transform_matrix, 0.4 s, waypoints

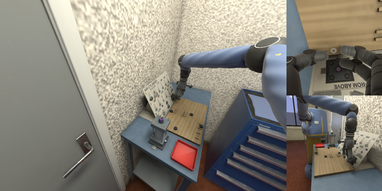R 991 -157 62, 0 0 -100, -85 53 0, 24, tips 0 -24 159, 15 22 161, -15 22 160. Base. Camera 147 13 618, 81 17 -56, 20 -98 0
matrix: -0.527 -0.850 0.000 0.991 -0.850 0.527 0.004 -0.157 -0.004 0.003 -1.000 0.062; gripper: 0.024; thumb: 0.000 -0.024 0.159; index: 0.015 0.022 0.161; middle: -0.015 0.022 0.160
base: 0.000 0.000 0.000

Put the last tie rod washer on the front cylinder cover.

matrix: -0.531 -0.847 0.006 0.993 -0.847 0.531 -0.002 -0.157 -0.001 -0.007 -1.000 0.020; gripper: 0.023; index: 0.015 0.022 0.160
